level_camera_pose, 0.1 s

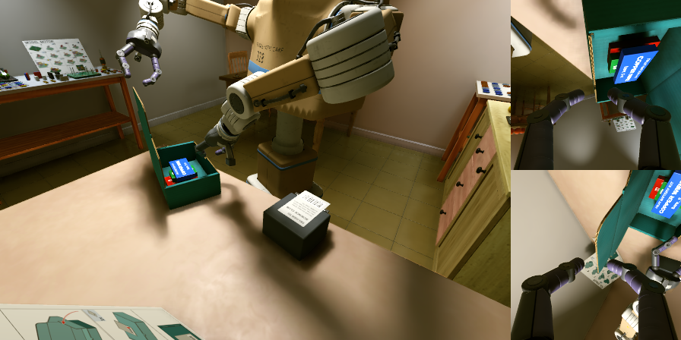R -318 143 678, -2 61 -79, 79 49 37, 29, tips 0 -23 146, 0 22 146. L -128 351 636, -42 73 54, -86 -14 -49, 29, tips 0 23 146, 0 -23 146. Base. Camera 465, 1 54 84, 100 -2 0
R420536420498561421579549537029t500500500i500500500 L468588409458573554414486451029t500500500i500500500 B500500500

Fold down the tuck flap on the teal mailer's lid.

R418534417502560420574552542029 L468588409458573554414486451030
